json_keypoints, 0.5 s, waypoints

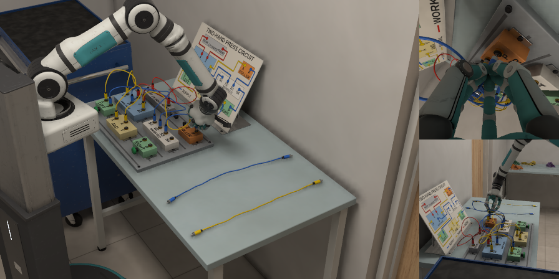R 600 -103 99, 23 59 -77, -86 50 12, 6, tips 0 -11 146, 9 -3 146, 6 9 146, -7 10 146, -10 -5 146. Base. Camera -770 -1561 1346, 58 59 -55, 71 -70 0
{"arm": {"points": [572.2, -174.2, 191.2, 611.5, -109.4, 97.2, 589.0, -96.4, 100.4], "thumb": [0.0, -10.9, 146.1], "index": [9.3, -3.2, 145.9], "middle": [6.0, 8.6, 146.1], "ring": [-6.5, 9.9, 146.4], "little": [-10.1, -4.6, 146.1]}, "base": [0.0, 0.0, 0.000]}

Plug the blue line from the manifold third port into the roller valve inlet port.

{"arm": {"points": [572.7, -173.4, 188.7, 608.4, -109.0, 93.4, 591.2, -99.0, 95.8], "thumb": [0.0, -6.5, 143.5], "index": [2.6, -0.7, 142.1], "middle": [2.0, 2.7, 142.4], "ring": [-2.6, 2.8, 142.1], "little": [-3.4, -1.0, 142.2]}, "base": [0.1, -0.2, 0.000]}
